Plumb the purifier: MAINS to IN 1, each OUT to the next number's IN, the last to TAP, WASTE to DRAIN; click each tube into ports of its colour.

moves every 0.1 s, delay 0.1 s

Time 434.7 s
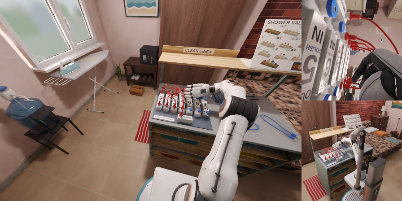C544 R578646425452552570415492448016t525540655i524594657m508561605r486556595l470556584e586577315 E514543

R503499499
R514499496
R525499493
R530499492
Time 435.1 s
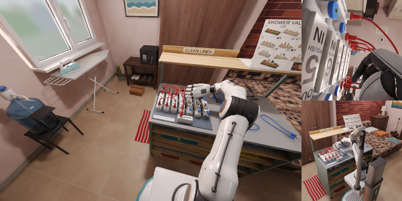C544 R582646424452553570415492448016t525540655i524594657m508561605r486557594l470556584e589579315 E514543

R530499492
R529499492
R528499493500500499500
R525499494
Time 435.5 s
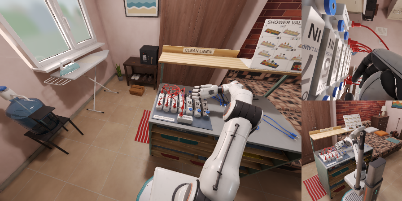C544 R593646421452552570415492448016t525540655i524594657m508561605r486557594l470556584e593584315 E514543

R520500495
R510500497
hold
hold
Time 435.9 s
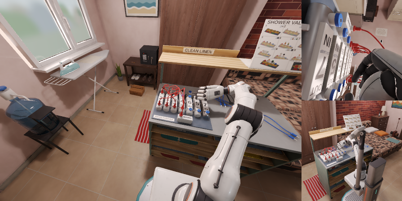C544 R602646419452553570415492448016t525540655i524594657m508561605r486557594l470556584e597589315 E514543

R499499499
hold
hold
R499498499
hold
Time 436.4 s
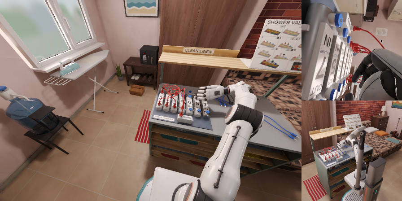C544 R602646419452553570415492448016t525540655i524594657m508561605r486557594l470556584e597589315 E514543

hold
hold
B505498500
B516492500
R500500500 B530484500
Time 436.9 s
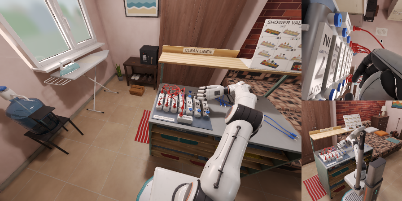C544 R602646420452553570415492448016t525540655i524594657m508561605r486557594l470556584e598588315 E514543

R501501500 B540479500
B542479499
B535483499
B522489500
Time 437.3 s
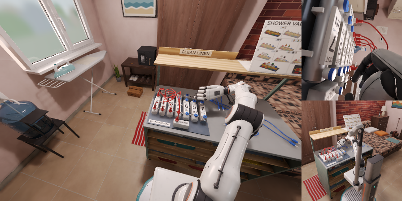C544 R602646419452553570415492448016t525540655i524594657m508561605r486557594l470556584e597588314 E514543

hold
hold
hold
hold
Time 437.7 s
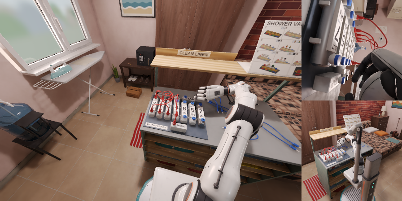C544 R602646419452553570415492448016t525540655i524594657m508561605r486557594l470556584e597588314 E514543

hold
hold
hold
R499492490501500499500
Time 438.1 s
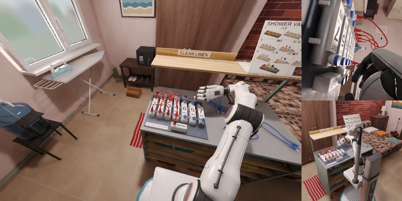C544 R602646419452553570415492448016t525540655i524594657m508561605r486557594l470556584e597588315 E514543

R500487481504499498500
R506486473511497496500
R513492469518494492500
R519495468523492490500
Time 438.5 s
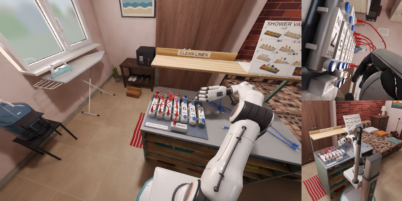C544 R604641411453547575416503445016t525540655i524594657m508561605r486557594l470556584e596575306 E514543

R520498470525491489500
R518500473524491488500
R518500474524491487500
R517500476524491487500
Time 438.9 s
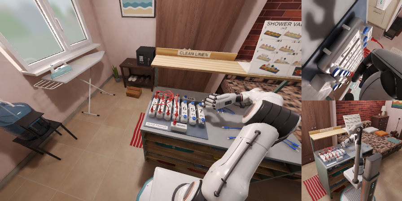C544 R611640401450527582425533443016t525540655i524594657m508561605r486557594l470556584e597569300 E514543

R516501478523491487500
R515501479523490487500
R515500480523490486500
R515500481523490486500
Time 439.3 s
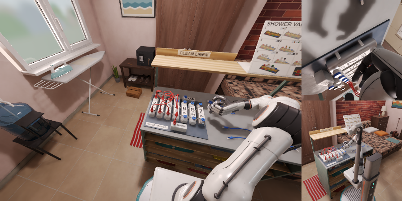C544 R618639391441507581442565452016t525540655i524594657m508561605r486557594l470556584e599566294 E514543

R515500480523490485500
R515500481522490485500
R514499482521489485500
R514500482521489484500
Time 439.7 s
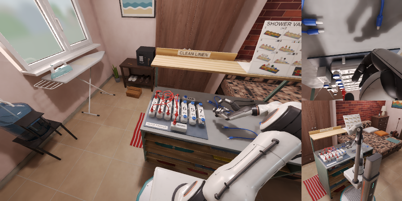C544 R625639381428493569468591475016t525540655i524594657m508561605r486557594l470556584e602566289 E514543

R514500483521489484500
R514499483522489484500
R514499483521488484500
R514499483520488484500
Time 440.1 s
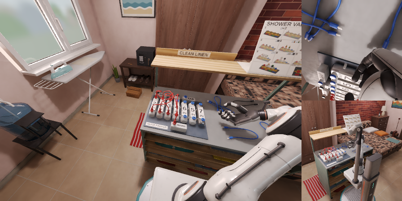C544 R630639374417492555490599499016t525540655i524594657m508561605r486557594l470556584e604566286 E514543

R514499483520488483500
R513499483520488483500
R513499483519487483500
R514499483518487483500
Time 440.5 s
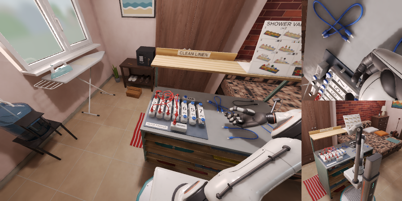C544 R636640366407500536511595530016t525540655i524594657m508561605r486557594l470556584e607568284 E514543

R514498483519486482500
R513498483518486482500
R513498483518486482500
R514498483518485482500
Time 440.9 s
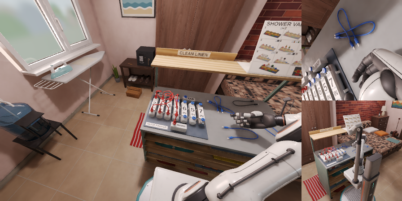C544 R643641357403520516526575561016t525540655i524594657m508561605r486557594l470556584e609569281 E514543

R514498482517485482500
R514498482516485482500
R514497482516485482500
R515498480515484481500
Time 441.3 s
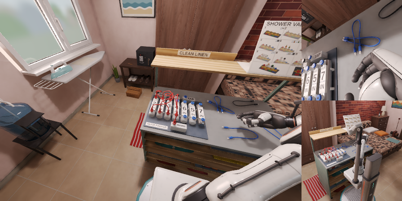C544 R650641349410543502526549583016t525540655i524594657m508561605r486557594l470556584e611569278 E514543

R515498479515484481500
R515497479515484481500
R516498478514484482500
R517499476513483482500
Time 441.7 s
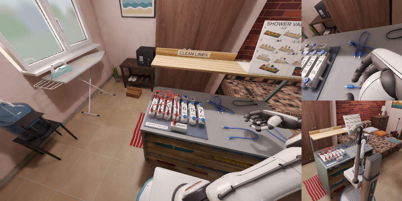C544 R658642340426567495514522597016t525540655i524594657m508561605r486557594l470556584e611567274 E514543

R517500475512483481500
R517501474512484482500
R514504475510485484500
R506511482507489489500
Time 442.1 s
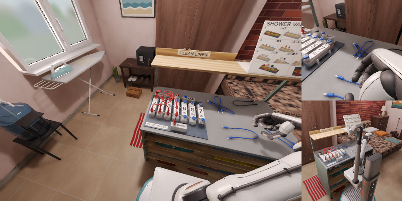C544 R667644329449586494493502600016t525540655i524594657m508561605r486557594l470556584e611566270 E514543

R496515493504494494500
R494511498
R496503499500499499500
hold
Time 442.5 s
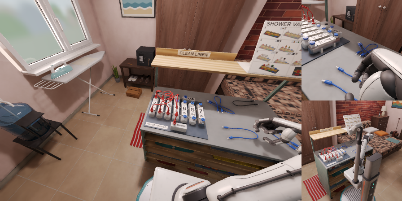C544 R668649326456590495485498599016t525540655i524594657m508561605r486557594l470556584e610565269 E514543

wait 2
R499499500
hold
R498499500
hold
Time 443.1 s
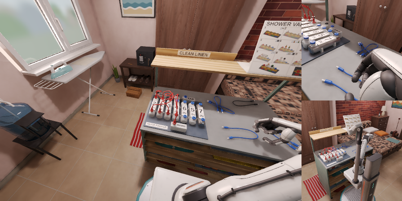C544 R667649326457590495484498599016t525540655i524594657m508561605r486557594l470556584e610565270 E514543

hold
R499499500
hold
R494501501
R485506504t500503499i501497499m500501499r500500499
R473511507500499500500t500502500i500498500m500501500r499500500
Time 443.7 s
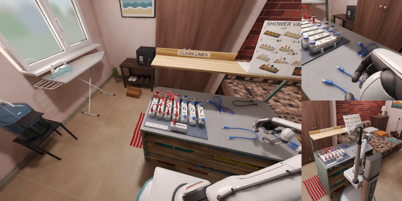C544 R666650327457590495484498599016t525540655i524594656m508561605r486557594l470556584e608563270 E514543

R463516510500498500500t500502499i500498499
R459518512500498500500t500505498i500495498m500500497r500500497l500500498
R460520511500498500500t500499500i500499500m500500501r501500500l500500501
R470521508500498500500t500502499i501496499m500500499r500500499l500500499
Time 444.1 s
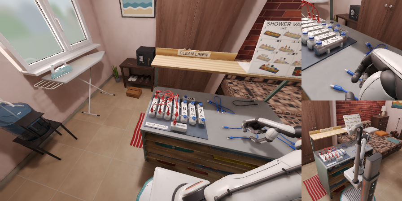C544 R651657331457590493482498598010t525544653i525590655m509562603r486557592l470556583e601557272 E514543

R482522504t500499501i500500501m500500502r500500502l501500501
R493520501t500502500i500498500r499500500
R498517500t500499501i500501501r500500501
R499511500
